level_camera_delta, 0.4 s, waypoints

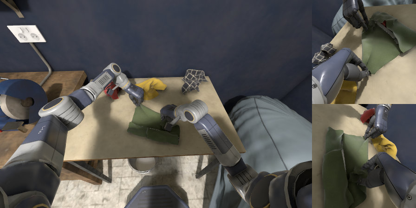R 54 563 349, -1 100 2, -64 -3 77, 17, tips 12 26 127, 18 71 129, 6 45 93, -10 37 78, -20 36 64. L -107 576 477, 2 100 0, -97 2 24, 0, tips 15 -38 125, 17 -51 126, 6 -45 63, -10 -43 56, -22 -41 51. Base. Head -3 50. Camera 1402, 0 77 64, 100 0 0

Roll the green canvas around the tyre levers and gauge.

R500500500500500500579t502462496i504536495m498558532r496567544l492563541 L500500500t503475490i504521491m500500500r500500500l500500500 B500500500
